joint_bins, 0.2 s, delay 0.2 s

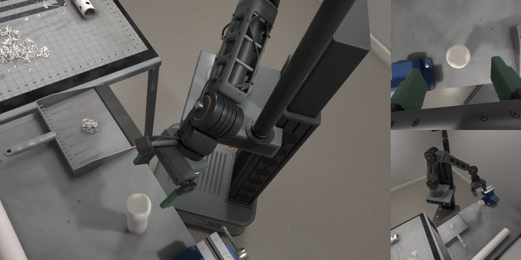R joints -83 10 101 -33 42 -123, 187 497 246, 42 43 -80, 72 -70 0, 94. Torso joints 522. Camera 152 778 906, -2 -53 -84, -97 -21 15

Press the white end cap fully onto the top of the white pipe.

done
